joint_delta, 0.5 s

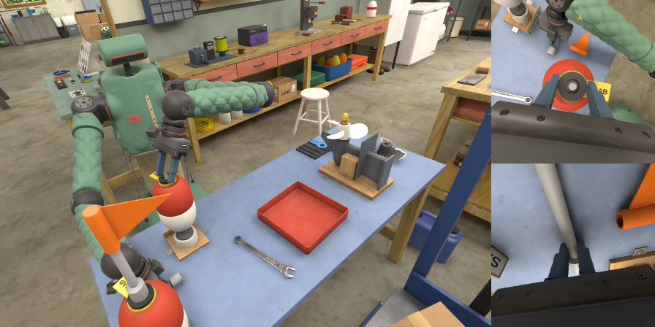R joints 67 8 -34 51 -124 105 103, 1029 -72 18, -8 32 -94, -97 -24 0, 15. L joints 98 33 -77 91 -83 77 -2, 876 29 311, 23 -42 -88, -88 -48 0, 46. Torso joints 453. Base. Camera 1565 40 776, -77 27 -57, 39 92 -9

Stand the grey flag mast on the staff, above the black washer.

R500499499498499499500495 L499499500498500500499495 B500500500
